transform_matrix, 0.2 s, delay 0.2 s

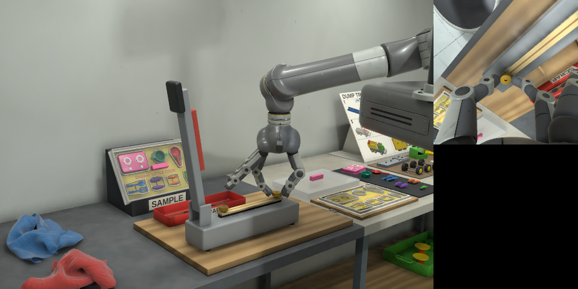R 529 164 116, 0 0 -100, 41 91 0, 22, tips 0 -24 176, 30 125 157, 0 22 178, -30 123 158. Camera -691 689 543, 93 -27 -23, -28 -96 1
matrix: -0.912 0.410 0.003 0.529 0.410 0.912 -0.004 0.164 -0.004 -0.002 -1.000 0.116; gripper: 0.022; thumb: 0.000 -0.024 0.176; index: 0.030 0.125 0.157; middle: 0.000 0.022 0.178; ring: -0.030 0.123 0.158

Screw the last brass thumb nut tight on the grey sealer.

matrix: -0.615 0.789 -0.005 0.529 0.789 0.615 0.000 0.164 0.003 -0.004 -1.000 0.116; gripper: 0.004; thumb: 0.000 -0.014 0.173; index: 0.030 0.114 0.166; middle: 0.000 0.008 0.173; ring: -0.030 0.111 0.168
